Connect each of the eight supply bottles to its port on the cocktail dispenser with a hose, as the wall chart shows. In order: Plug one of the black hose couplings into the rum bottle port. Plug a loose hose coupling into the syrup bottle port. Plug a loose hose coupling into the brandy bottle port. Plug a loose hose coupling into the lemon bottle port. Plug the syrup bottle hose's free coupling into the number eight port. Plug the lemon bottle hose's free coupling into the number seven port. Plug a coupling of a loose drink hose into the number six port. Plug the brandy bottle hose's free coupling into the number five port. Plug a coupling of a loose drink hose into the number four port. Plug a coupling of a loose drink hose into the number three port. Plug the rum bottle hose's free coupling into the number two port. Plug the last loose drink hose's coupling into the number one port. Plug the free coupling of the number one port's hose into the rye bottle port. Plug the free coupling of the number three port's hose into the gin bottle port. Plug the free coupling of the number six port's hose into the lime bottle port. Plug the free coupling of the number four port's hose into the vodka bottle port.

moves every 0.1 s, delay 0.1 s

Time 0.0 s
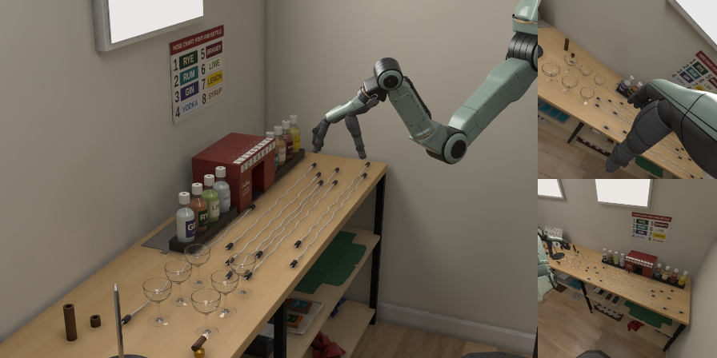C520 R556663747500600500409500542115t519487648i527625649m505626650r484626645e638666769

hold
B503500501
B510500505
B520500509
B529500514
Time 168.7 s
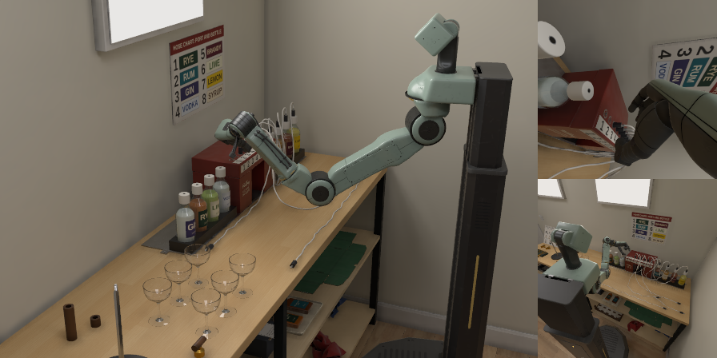C520 R478707880531569565419483556043t519514643i519599645m508552590r487548580e550727829

R510512453488494513500t502492502i500510502
R509515454487494512500t500494501
R508519456487494510500i500502500
R506522457486494509500t498498500
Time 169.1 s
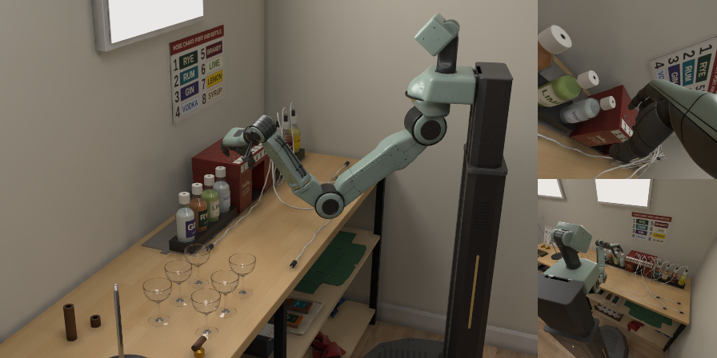C520 R481713857507585553418475551060t521503649i519611650m508552590r487548580e560737820

R503525459484494508500
R501527461483494506500
R499529464482494505500
R497529466482495504500
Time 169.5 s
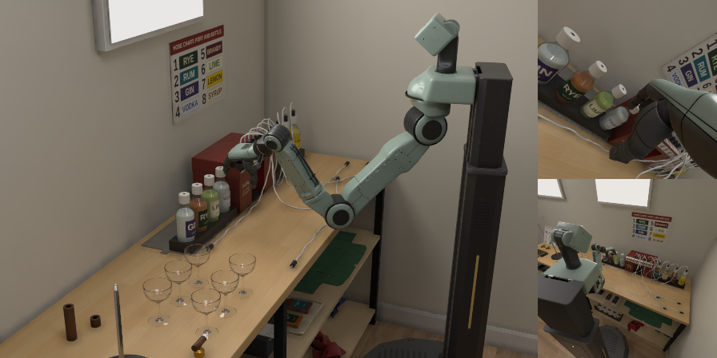C520 R482723840494593535416476549060t519502649i519611650m508552590r487548580e565743818

R495529467482496503500
R493528469481496502500
R491527471481496500500
R491526473481496500500
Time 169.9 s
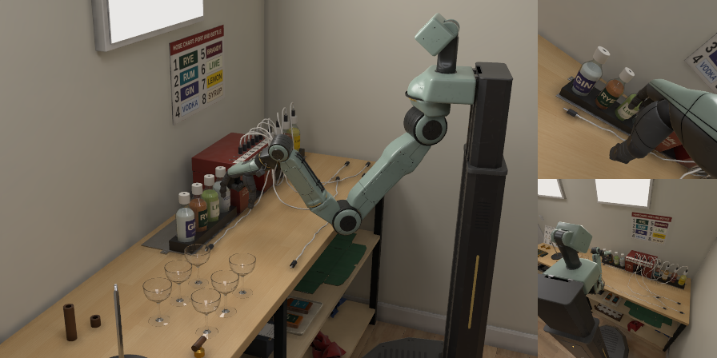C520 R479737822487599505413486548061t519502649i519611650m508552590r487548580e571749819

R490524476480496500500
R489523480480497499500
R489522484481497498500
R489520489482497498500
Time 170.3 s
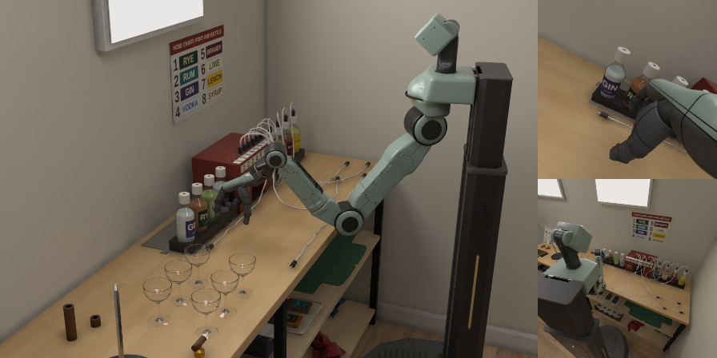C520 R475746812489597480411499545061t519502649i519611650m508552590r487548580e573750822

R490517495484497499500
R492514500487498499500
R496508502492499500500
hold
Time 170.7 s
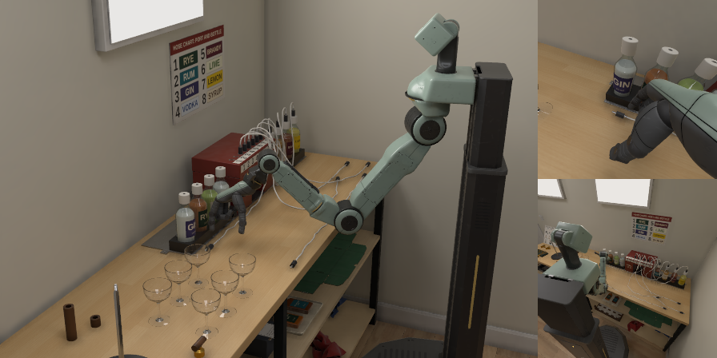C520 R471753807493590456409512539061t519502649i519611650m508552590r487548580e574751827

hold
hold
hold
hold
R495510502500501499500
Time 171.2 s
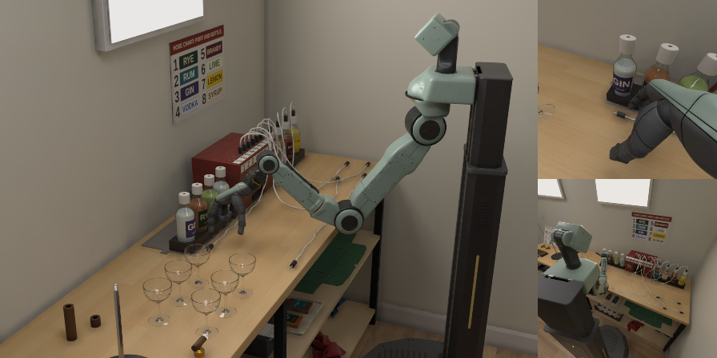C520 R471753808492589455409512539061t519502649i519611650m508552590r487548580e575752827

R492519503
R493519502
R496515501500500500500
R499513500
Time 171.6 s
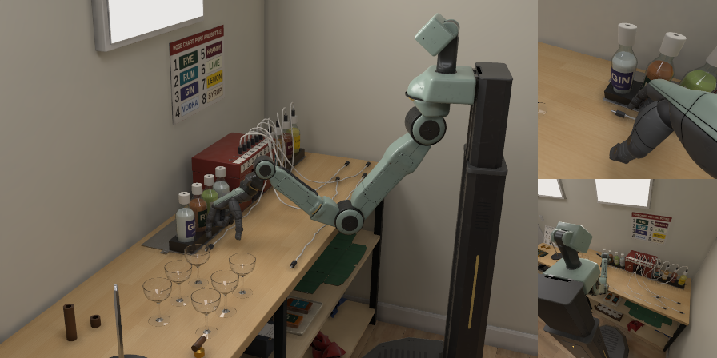C520 R468760809493589455409513540061t519502649i519611650m508552590r487548580e575752828

R501512500
R503510499
R507508497
R512505494
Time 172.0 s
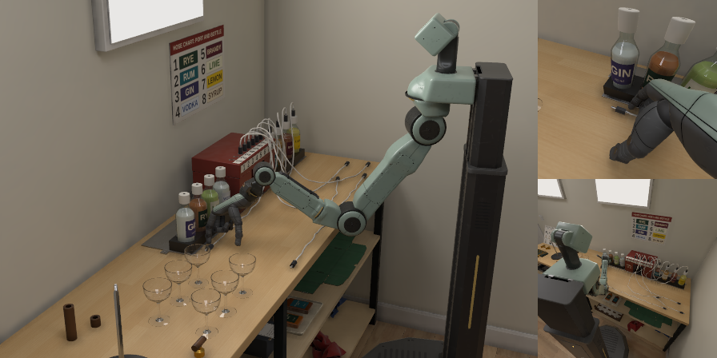C520 R469765809493589455409513540061t519502649i519611650m508552590r487548580e577754828

R516502493
R519500492
R519500492
R519500492
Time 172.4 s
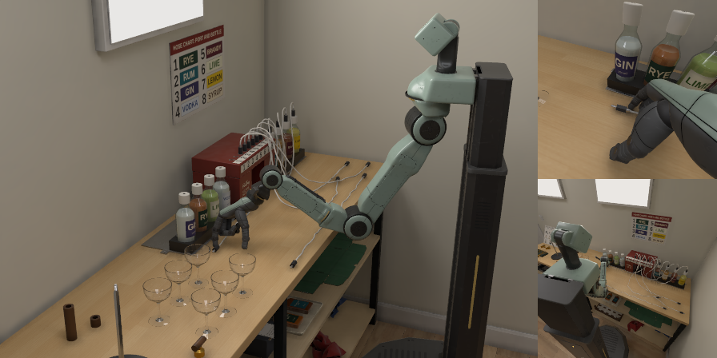C520 R475766806492589455409512540061t519502649i519611650m508552590r487548580e583757827

R518499492
R514494494
R508488496
R502484499
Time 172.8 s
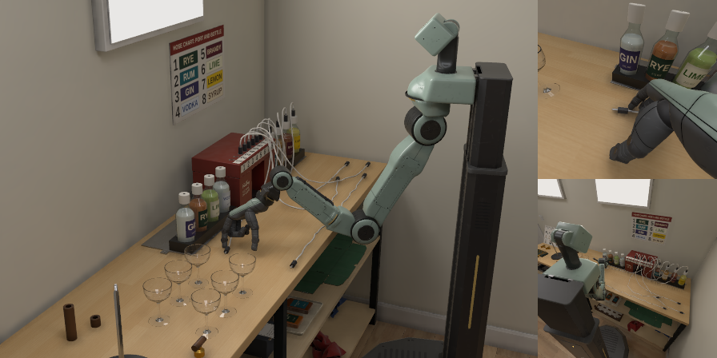C520 R483764802492589456409512540061t519502649i519611650m508552590r487548580e588760825

R498483500
R498488501
hold
hold
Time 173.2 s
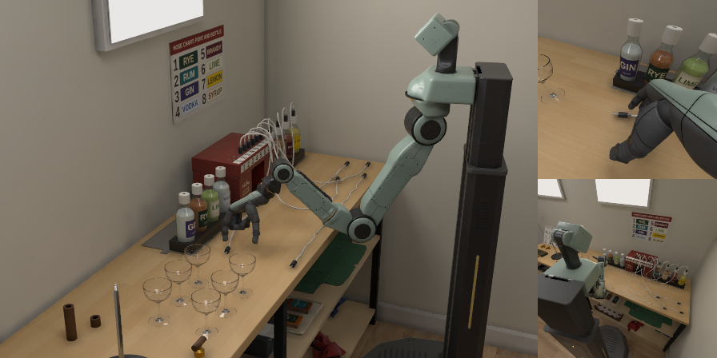C520 R483759802493589455409512540061t519502649i519611650m508552590r487548580e585758825

hold
R497497501500497501500t500502500i500497500
R494495503501494503500t500506500i500493500
R491498505501493503500t500509499i500490498
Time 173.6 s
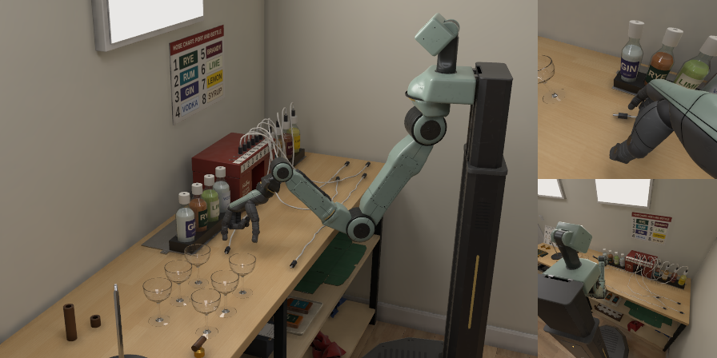C520 R482757803493589456407510536057t519504649i519608650m508552590r487548580e584757826

R489503506500493503500t500510495i500489492
R489505506501493503500t501510488i501490487
R489504506501493504500t502510484i502491484
R489503506501493504500i502491488
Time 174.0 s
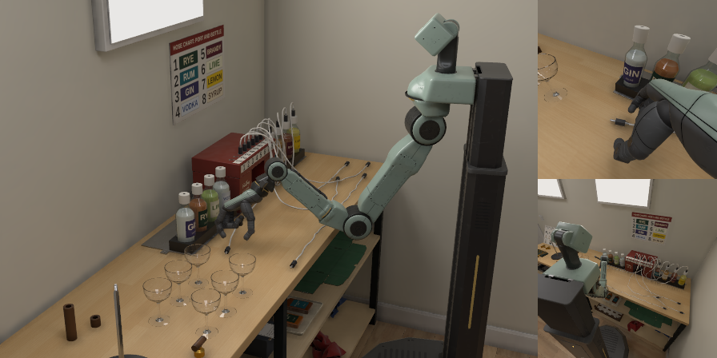C520 R478759805494590456404507527038t520517641i520594639m508552590r487548580e582757828

R490503506501493504500t501506491i502491494
R492505505501493504500t501507495i502490498
R494508504500494503500t500510497i501490500
R497506502t500509499i500495500
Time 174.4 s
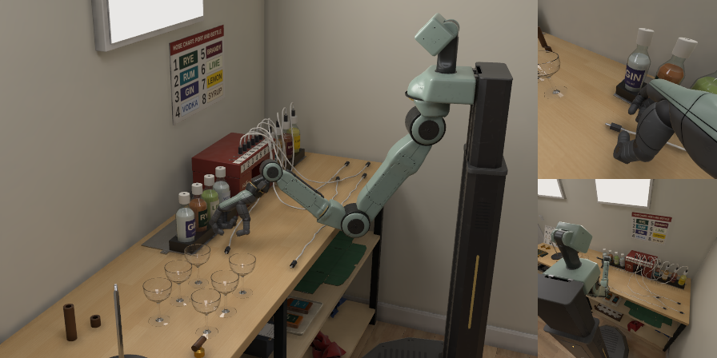C520 R474761807494590457401501516023t522525629i523582630m508552590r487548580e581756830

Ri500495500
Rt500506500
Rt500498500i500498500
Rt501499499i501496499m500500498r500500498
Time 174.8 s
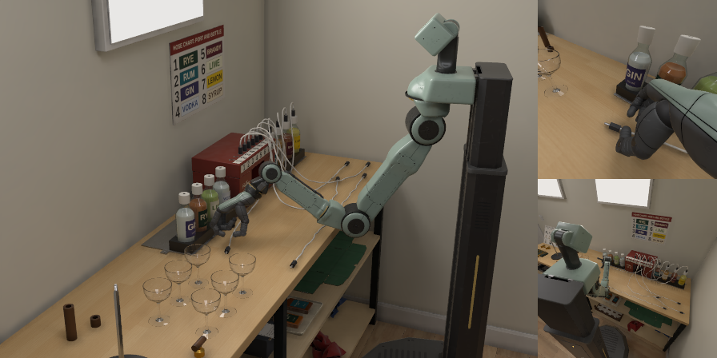C520 R473762808494590456401500515011t522534629i523576631m508552589r487548580e581756831

Rt500499500i500499500m500500501r500500501
Rt500504500m500500501r500500501
Rr500500501
Rt500501500i500499500
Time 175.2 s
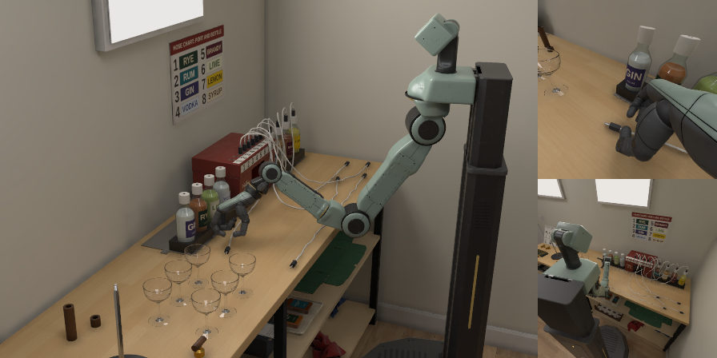C520 R473762808494590456401500515010t522535629i524575631m508552590r487548580e581756831

Rt501502499i501497499m500500498r500500498
Rt500501500i500501500m500501500r500500499
Rr500500501
R500503500t500501501i500502501m500500501r500500501
R501513499501500500500t500501500
R501521498502500500500
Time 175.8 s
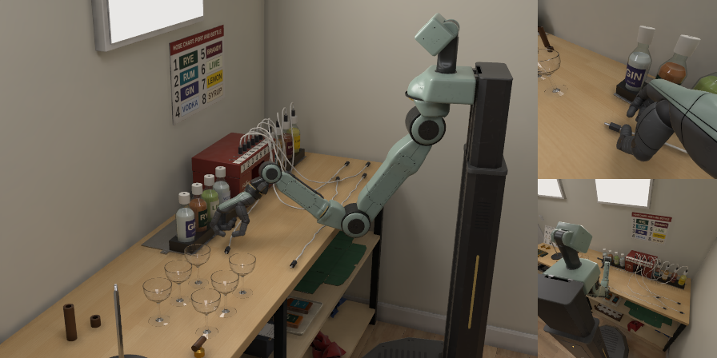C520 R473762808494590456401500515008t522537629i524576631m508553590r487548580e582756831

R500521499
R500517501500500500500
R500513502
R500509502499500501500
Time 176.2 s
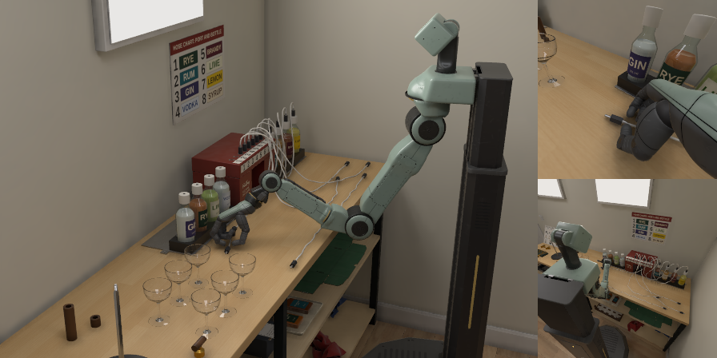C520 R473771808494590458401500514008t522537629i524576631m508552590r487548580e585758830

hold
R501502500
Ri499499499
Rt500503501i500495500
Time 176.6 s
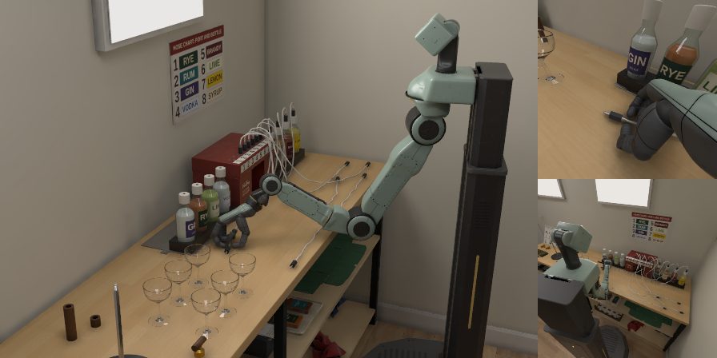C520 R473773808493590457401499514007t523538628i524575631m508552590r487548580e586759831

hold
Ri500495500
Rt499503500i501495500
Ri501495500
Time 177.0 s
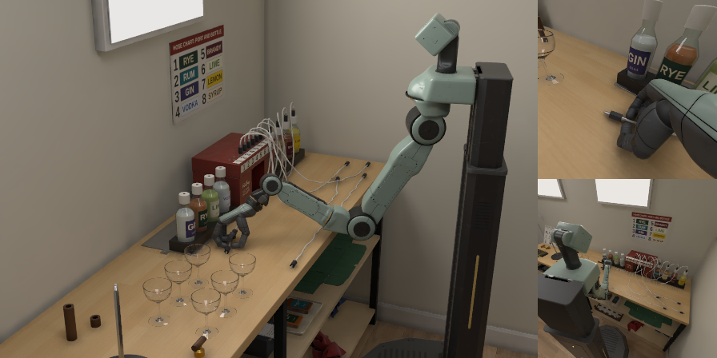C520 R474773808493590457401500514002t523540629i524570631m508552590r487548580e586759831

Rt499503500i501495500
Rt499503500i500495499
Rt499504500i500495499
Rt499504500i500495499
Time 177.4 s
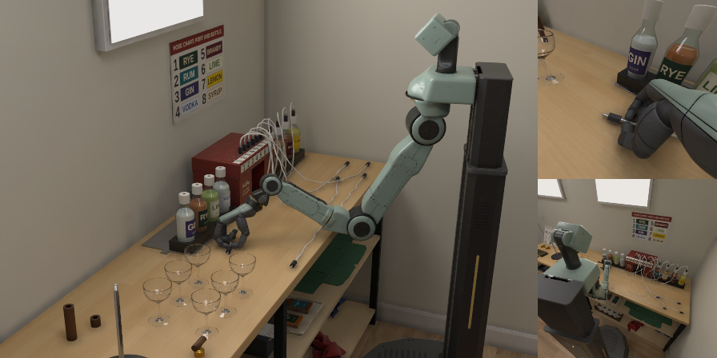C520 R474773808493590457401500514000t523543629i525564631m508552589r487548580e586759831

Rt499504500i500500499
Rt500502499i501497498
Rt500504498i501495497m500500497r500500497
Rm500500496r500500496
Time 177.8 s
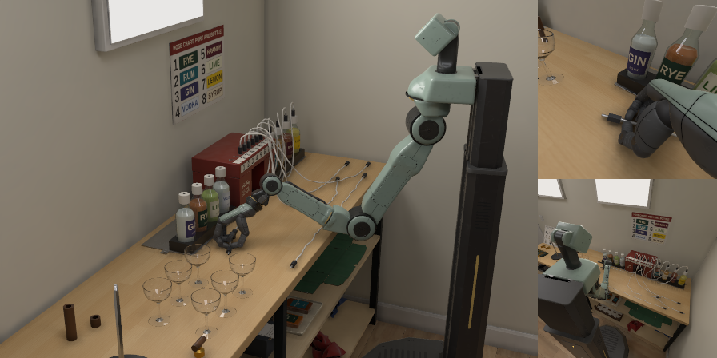C520 R474773808493590457401499514000t523544629i525565631m508552589r487548580e586759831

hold
Rt500505498i501494497m500500496r500500496
Rm500500496
R500501500t500506498i501493497m500500496r500500497
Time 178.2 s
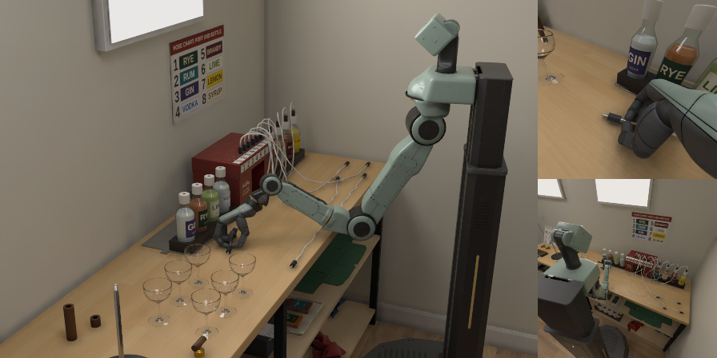C520 R474773808493590457401500514000t523544628i525563631m508552583r487548574e586759831

R500491501504500500500t500507497m500500496r500501497
R500477502509499501500i502492496m500500496r500501497
R501464508513498502500t500508496r500501497
R502457515515498503500m500501497r500501497
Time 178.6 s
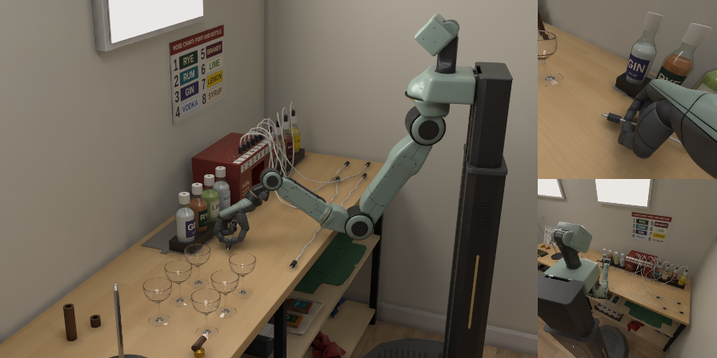C520 R474764810492594468401496513000t523544629i526563631m508553579r487549570e583757829

R503455521516499502500
R504457526516499501500m500501498r500501498
R505460530516498501500r500502499
R505463532516498501500
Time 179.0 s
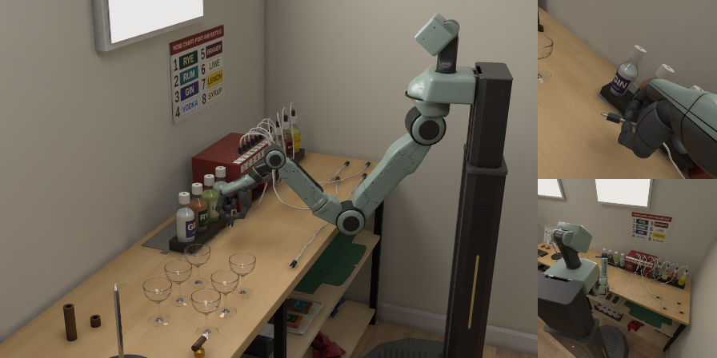C520 R475748820490599487401491510000t523544629i526563631m508554577r487551568e576753829

R504464534516498500500
R502464534516498500500
R500465534517499500500
R498465534517499500500
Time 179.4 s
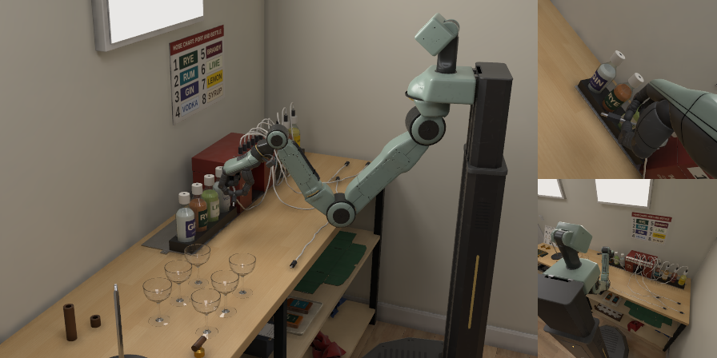C520 R477732836488599511401488505000t523544629i526563631m508554576r487552568e568747831

R496465534517499500500
R494465533517499500500
R493466533517499499500
R492466533517499499500i500492495
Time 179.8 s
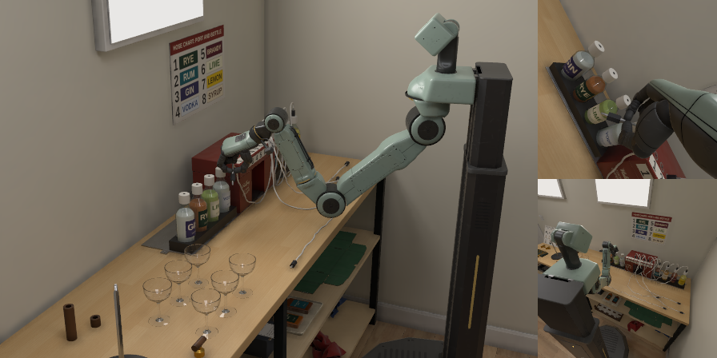C520 R475717851488593535401487500000t523544629i526563631m508554576r487552568e560738833

R493468535518499499500
R494471537518499499500
R496476538517499499500
R498481540518499499500
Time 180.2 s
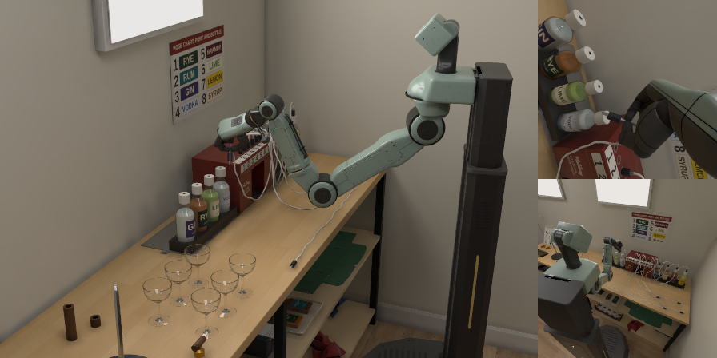C520 R472702870489579560401491495000t523544629i525563631m508554576r487552568e553729837

R502489541518499499500
R505495541518499499500
R507502539517499499500
R508508535517499499500t500507497
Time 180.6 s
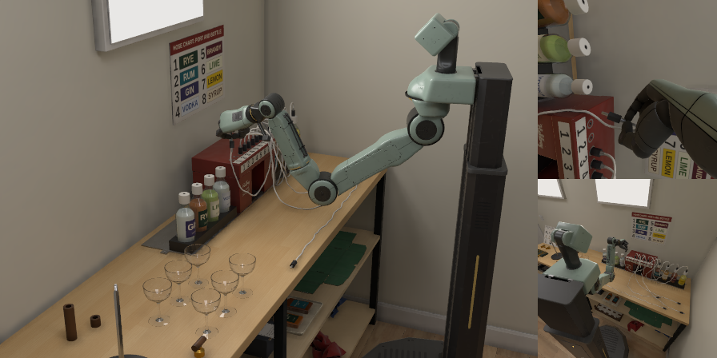C520 R473698889490561578401495491000t523544629i525563631m508554576r487552568e556732842

R507513528516499499500t500508496
R505515521514499499500t500507497
R502514514511499499500t500505498i501495497m500500499
R499512508510499499500t500503499i501496498m500500501
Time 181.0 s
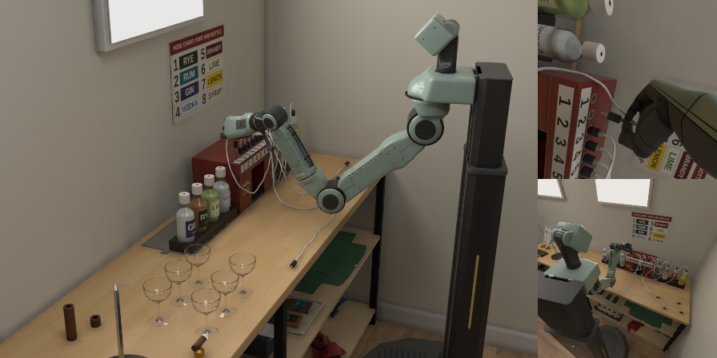C520 R476703899490546588401499489000t523544628i525563631m508554576r487552568e562739844

R498508504507499499500r500499501
Rm500500502r500499502
hold
Rm500500501
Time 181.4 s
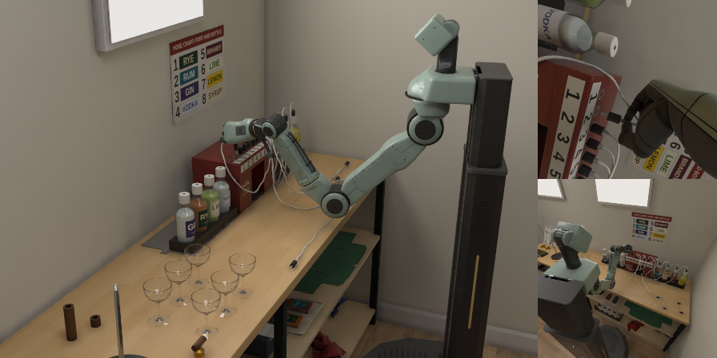C520 R475705901489539591401501488000t523544629i525563631m508554578r487551569e566743843

hold
hold
R501501500502500503500m500500501
R502502499504500506500
R502503499505501508500
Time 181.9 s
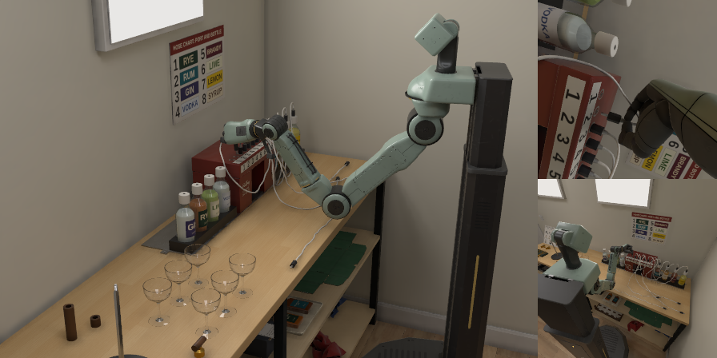C520 R476706901488536592401497488000t523544629i525563632m508554579r487551570e568746842

R501504499505500508500
R501504500504500505500
Rt500504498
hold
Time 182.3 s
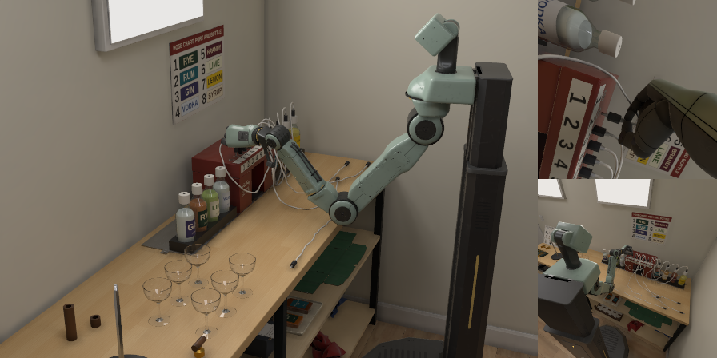C520 R476707901485530594401490488000t523544629i525563632m508554579r487551570e573749841

hold
R501502500
R501503500501500499500
R501504501
R500504500
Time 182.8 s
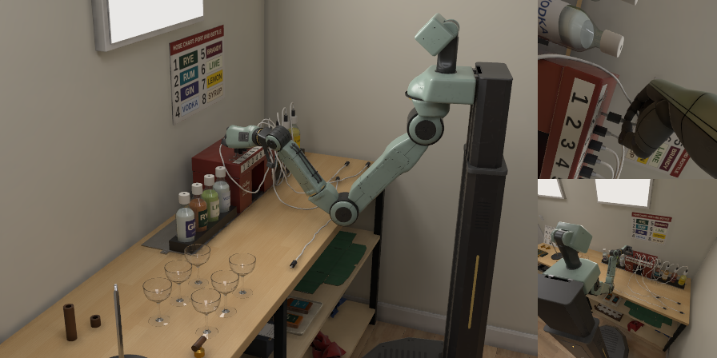C520 R476707901486530594401490488000t523544629i525563632m508554579r487551570e573750841

R500505500
R500505500
hold
Ri501495497
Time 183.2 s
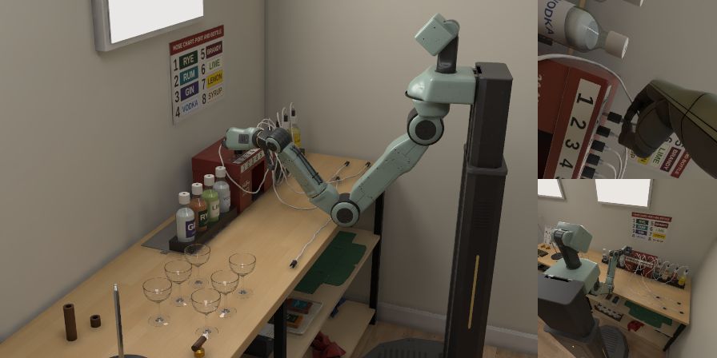C520 R476709901486529595401490488000t523544629i525563632m508554579r487551570e575751841

Rt500505498m500500499r500500499
Rt500506497i501494496m500500498
R500503500t500507497i501493496r500501498
R500506500t500508496i501492495m500500498
R499510500
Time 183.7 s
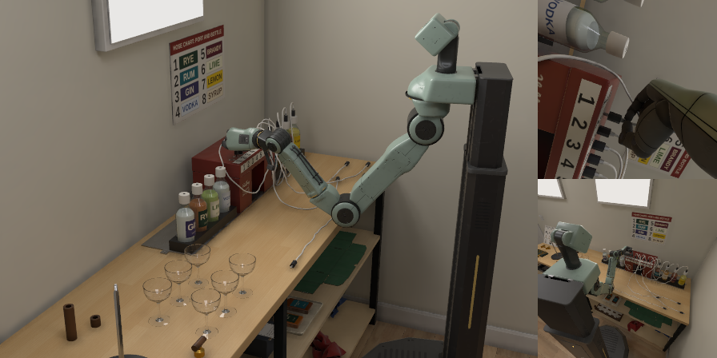C520 R476709901486529595401490488000t523544629i525563631m508554577r487552568e575751841

R499514501
R499515501
R499519501
R499520501
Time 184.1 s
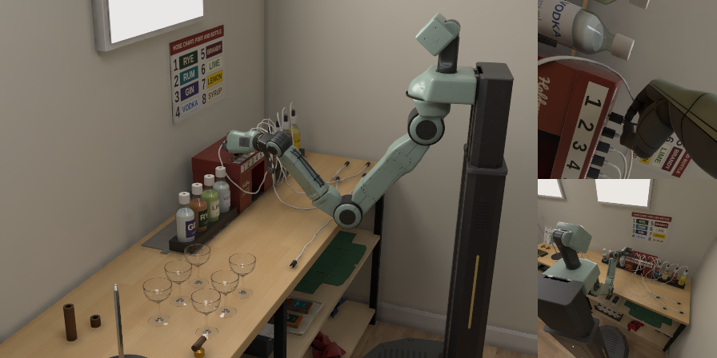C520 R476712901485529595401489488000t518545628i525564631m508554576r487552567e577753840

R498519501
R499515502
R499515502
hold
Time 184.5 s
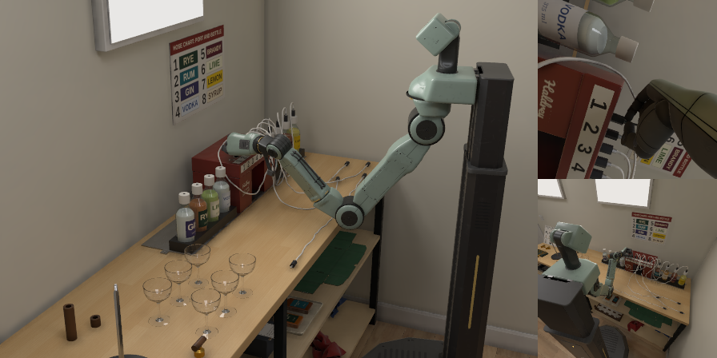C520 R476714900485528595401489488000t519545628i525564631m508554576r487552567e578753840

hold
R499510502
R499505502
R499501502
R499498502t504507497
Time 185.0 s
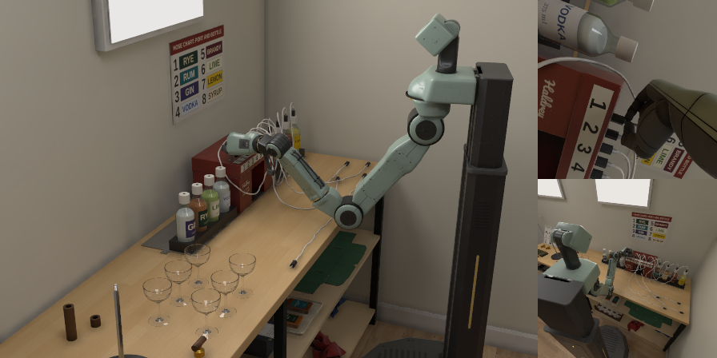C520 R476713900486529594401490488000t519544628i525564631m508554576r487552567e577753840

Rt504504498i501496497m500500502r500499502
R500499501t503498499i500505498m500500505r500497507
Rt502494500i499511499m500497510r500499508
Rt501493500i498512500m500499511r500499507
